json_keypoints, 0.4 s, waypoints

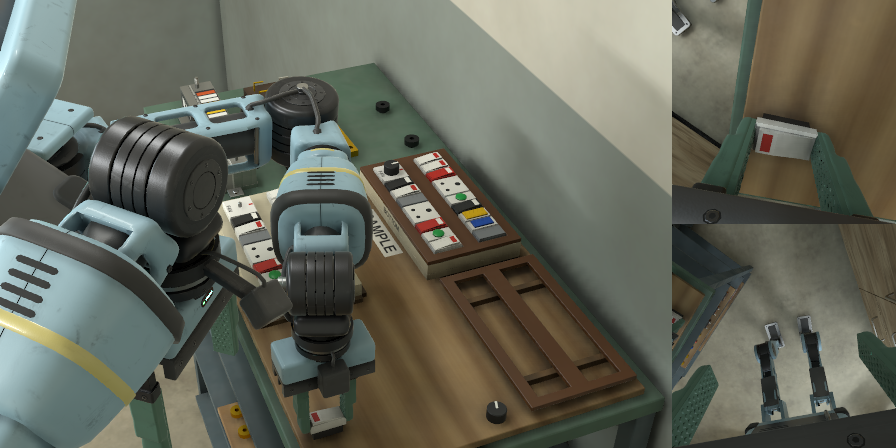R 428 -62 359, 0 0 -100, 0 -100 0, 110. L 432 211 41, 0 0 -100, 76 65 0, 44. Base. Camera 726 -528 934, -28 75 -60, 94 34 -2
{"right": {"points": [427.3, -62.4, 478.7, 427.7, 3.0, 358.9, 427.5, -127.0, 358.5]}, "left": {"points": [431.9, 211.2, 161.4, 456.5, 231.2, 41.3, 407.8, 190.1, 41.4]}, "base": [0.0, 0.0, 0.000]}

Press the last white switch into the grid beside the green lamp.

{"right": {"points": [427.2, -62.3, 478.8, 427.7, 3.1, 359.0, 427.5, -126.9, 358.6]}, "left": {"points": [431.9, 211.2, 174.2, 452.8, 228.1, 54.2, 411.4, 193.2, 54.3]}, "base": [0.2, 0.0, 0.000]}
